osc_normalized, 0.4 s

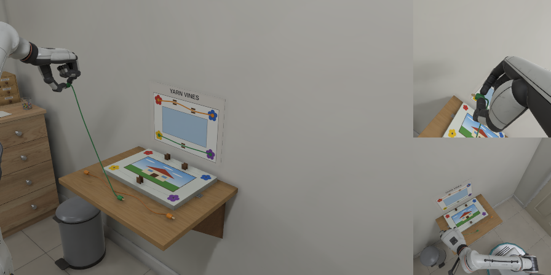R 536 398 394, 40 7 -91, 90 15 41, 2, tips 24 49 155, 26 81 157, 9 64 89, -14 61 80, -31 59 72. Base. Camera -66 -666 690, 75 54 -39, 60 -80 4

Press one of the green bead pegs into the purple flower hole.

[0.002, -0.009, 0.243, -0.066, -0.093, -0.002, 1.00, 0.000, -0.018, 0.007, -0.001, 0.012, 0.009, 0.000, 0.000, 0.000, 0.000, 0.000, 0.000, 0.000, 0.000, 0.000, 0.000, 0.000, 0.000]
